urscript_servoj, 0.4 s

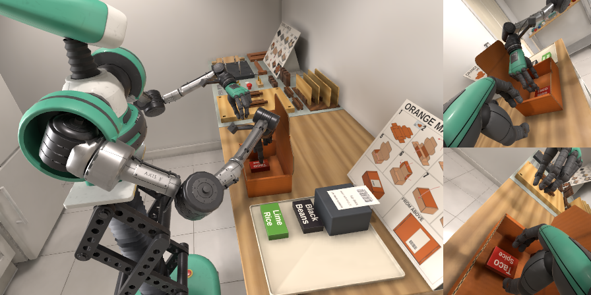R joints 55 13 -59 79 71 -70 -38, 464 94 954, 1 0 -100, 3 100 0, 55, tips 14 9 124, 24 80 126, 7 80 126, -10 42 56, -22 41 51. L joints 7 44 10 101 100 -81 -62, 433 276 1025, 15 -38 -91, -33 85 -41, 36, tips 15 -21 124, 24 -73 125, 6 -73 125, -10 -40 66, -21 -39 59. Torso joints 350. Base. Camera 321 -757 1549, 1 84 -54, 99 -9 -12
servoj([0.9549, 0.2194, -1.0384, 1.3866, 1.2467, -1.2135, -0.6545]) # right
rq_move(108) # right
set_thumb([0.014, 0.009, 0.124]) # right
set_index([0.024, 0.080, 0.126]) # right
set_middle([0.007, 0.080, 0.126]) # right
set_ring([-0.010, 0.042, 0.056]) # right
set_little([-0.022, 0.041, 0.051]) # right
servoj([0.1214, 0.7704, 0.1694, 1.7639, 1.7501, -1.4213, -1.0796]) # left
rq_move(159) # left
set_thumb([0.015, -0.021, 0.124]) # left
set_index([0.024, -0.073, 0.125]) # left
set_middle([0.006, -0.073, 0.125]) # left
set_ring([-0.010, -0.040, 0.066]) # left
set_little([-0.021, -0.039, 0.059]) # left
set_torso([0.350])
set_base([0.000, 0.000, 0.0000])

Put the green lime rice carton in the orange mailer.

servoj([0.9222, 0.3892, -0.9846, 1.6580, 1.1428, -1.2353, -0.3293]) # right
rq_move(17) # right
set_thumb([0.015, -0.005, 0.125]) # right
set_index([0.024, 0.098, 0.125]) # right
set_middle([0.006, 0.099, 0.125]) # right
set_ring([-0.010, 0.040, 0.065]) # right
set_little([-0.021, 0.039, 0.056]) # right
rq_move(157) # left
